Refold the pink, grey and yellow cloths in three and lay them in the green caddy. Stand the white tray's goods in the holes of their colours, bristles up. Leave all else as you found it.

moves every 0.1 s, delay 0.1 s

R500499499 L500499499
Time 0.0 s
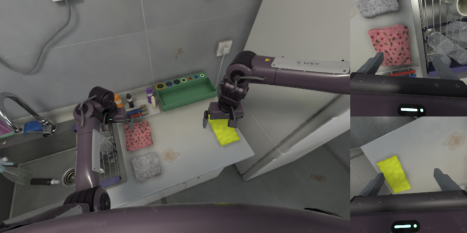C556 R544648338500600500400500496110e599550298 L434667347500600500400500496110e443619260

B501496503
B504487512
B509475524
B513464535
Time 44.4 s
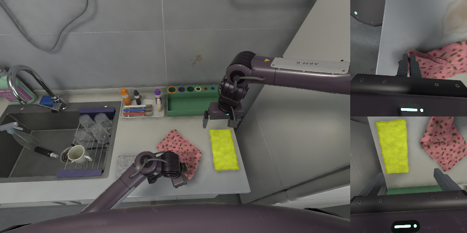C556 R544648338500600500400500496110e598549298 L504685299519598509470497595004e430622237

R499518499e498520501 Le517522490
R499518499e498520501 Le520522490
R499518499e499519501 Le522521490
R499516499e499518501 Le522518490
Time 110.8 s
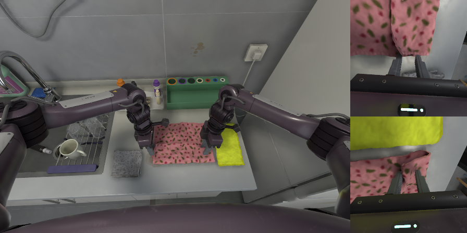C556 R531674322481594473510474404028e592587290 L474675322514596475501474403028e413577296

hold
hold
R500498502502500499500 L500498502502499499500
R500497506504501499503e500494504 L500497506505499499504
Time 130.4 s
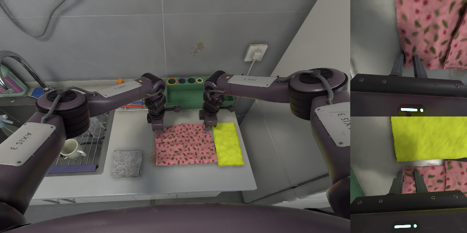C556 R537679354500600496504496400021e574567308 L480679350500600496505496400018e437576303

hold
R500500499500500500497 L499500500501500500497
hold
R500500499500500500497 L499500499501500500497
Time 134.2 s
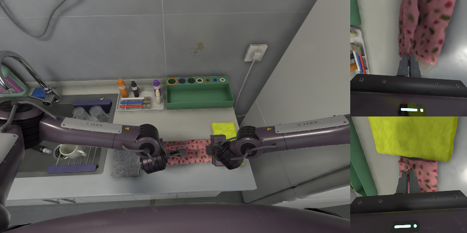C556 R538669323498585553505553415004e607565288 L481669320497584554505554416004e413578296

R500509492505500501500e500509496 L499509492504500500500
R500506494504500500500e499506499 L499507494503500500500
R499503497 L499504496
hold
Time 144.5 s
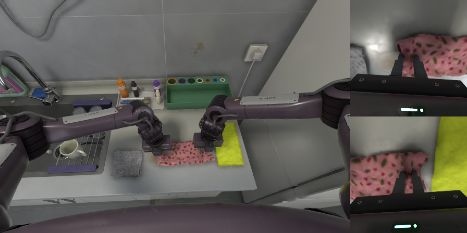C556 R531678324500600500600500505014e589567301 L485678320513599500599487505020e412585292

hold
R500501499500500500497 L499499499501500500496
hold
R500500499500500499497 L499500499500500500496
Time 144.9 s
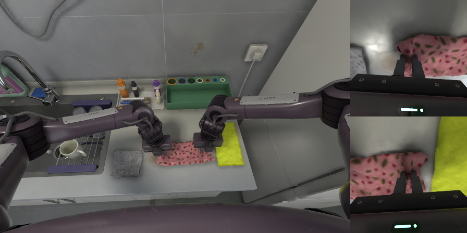C556 R531678324499600500600501505011e589567301 L485678320513599501599487504014e411585292

hold
R501501499500500500500 L499500500500500500497
hold
hold
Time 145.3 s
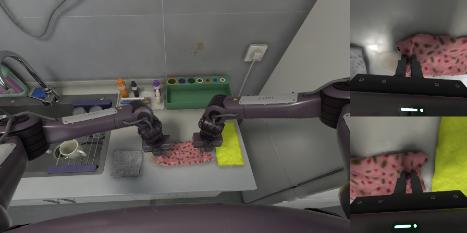C556 R531678324500600500600500505010e589567301 L485678320514599500599486504009e411585292

hold
R501498500501500500500 L499498500501500501497
R501495501502500501500 L499495502502500501506
R502492503503500501500 L498491503503500501506
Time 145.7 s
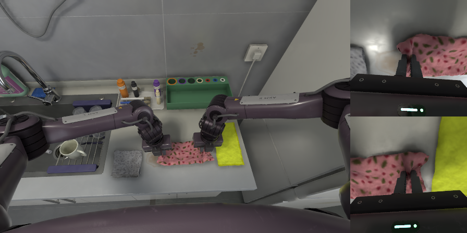C556 R531677324499600501600501505010e590567301 L485677321513599502599487504008e411584292

R502489504504500501500e505492499 L498489504504499501500
R502487506505501502500e507491498 L498487506505499502500
R502486506505501502500 L498486506505499502506
R502487505504500502500 L498486506505499502500
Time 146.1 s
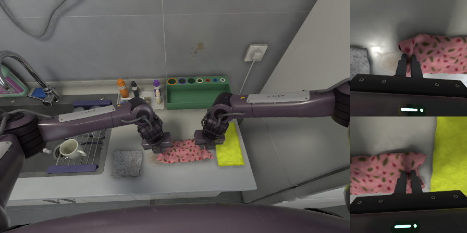C556 R531671326495600508600505504010e594563299 L485671324511599510599488505008e410582292

R501488506504500502500 L498488505504500502500e501492505
R502490504504500501500 L498491504503500502500
R502493503503500500500 L498492503503499501500
R502496501
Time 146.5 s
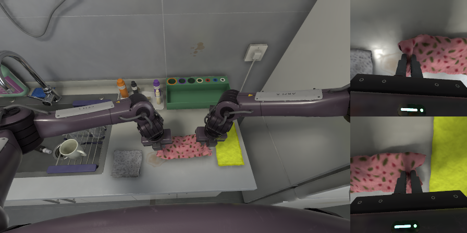C556 R531668328493599513600507505010e597561298 L484668326510599514599489505008e409580293

hold
R502499500 L499499499500500501500
hold
hold
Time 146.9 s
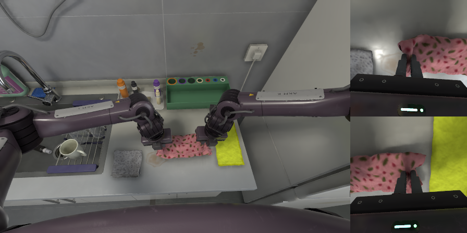C556 R531667328493599513600507505010e597561298 L485667326510599514599489505008e410579294

hold
L498499499
R502497502 L498497501
R501493506501500500500 L498494505501500501500
R501489511502500500500 L498489511502500501500
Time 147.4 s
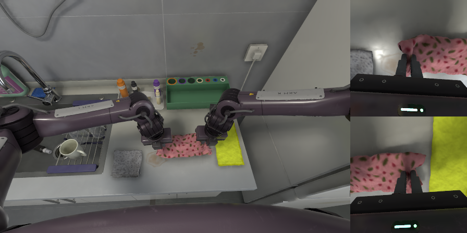C556 R531666330492599514600507505010e597561298 L484666328509598515599490505008e410579294

R501486515502501499500 L498486515502500500500
R501483518503501499500 L498483518502500500500
R500481521503500500500 L497481520503500501500
R501480522503500500500 L498479521503500501500
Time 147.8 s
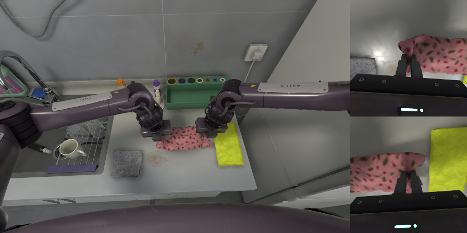C556 R531659339492598518600508504009e597557298 L484658336509598519599490504008e410575296

R501479522503500499500 L498479522503499501500
R500479523503500499500 L498479522503499501500
R500479522503501499500 L498479522503500501500
R500478522503501500500e493487505 L498479522503500500500
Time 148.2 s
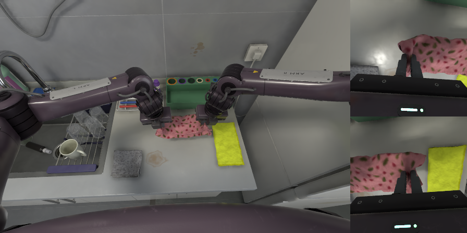C556 R530650349492597522600507504009e596554299 L484650346509597523599490504008e412571298

R500479522503500500500e494487505 L498479522503500500500
R500480522504500499500e494492505 L498480520503499501500
R500481519 L498481519503499501500
R500483516502500500500 L498484516
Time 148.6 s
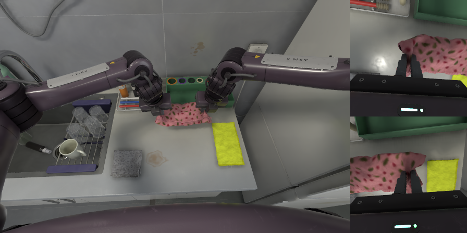C556 R530642357492596525600507504009e594549301 L484642354509596526599490505008e414566300

R500487512502500500500 L499487512502500500500
R500491508 L499491507
R500495503
hold
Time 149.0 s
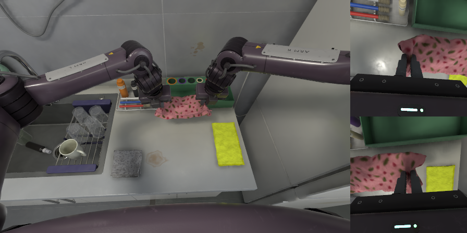C556 R530639361492596527600507505009e593548301 L484639358509596528599490504008e415564301

hold
hold
B501496500
B502485500
B504471500
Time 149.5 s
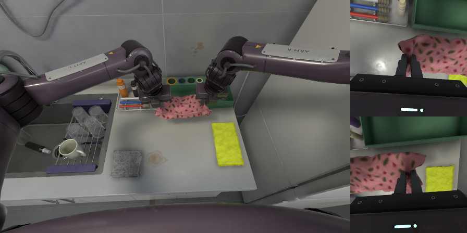C556 R531638361493596527600506505009e594548301 L485639358510595528599489504008e416565301

B505461500
B505458500
B505463500
B504474500
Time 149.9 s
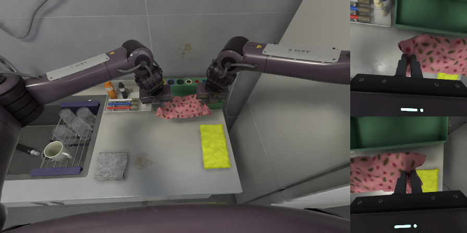C556 R529639361491596527600508504009e591548301 L483639358508596528599490504008e413564301

R494498498501500499500
hold
hold
hold
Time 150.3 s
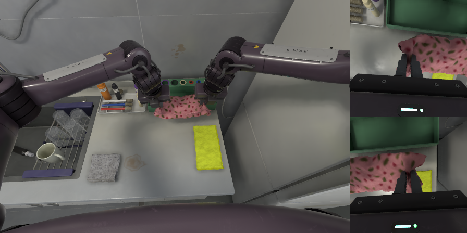C556 R529638361492596528600506505009e594548302 L484639358509596528599489505008e416565301

hold
hold
R504500500500500500497
R500499499500500500506
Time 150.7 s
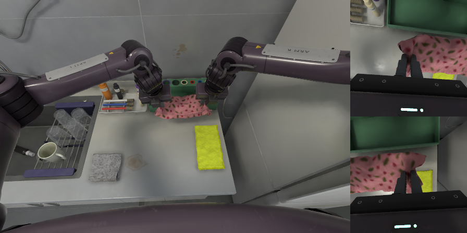C556 R529639361492596527600507505009e592548301 L484639358509596528599490504008e414564301

hold
hold
hold
hold
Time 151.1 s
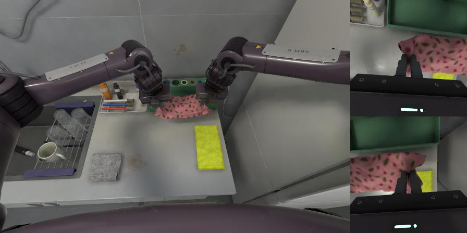C556 R530639361492596527600507505009e593548301 L484639358509596528599490504008e415564301

hold
hold
hold
L499500499
R500504499e497506501 L499504499e502505501
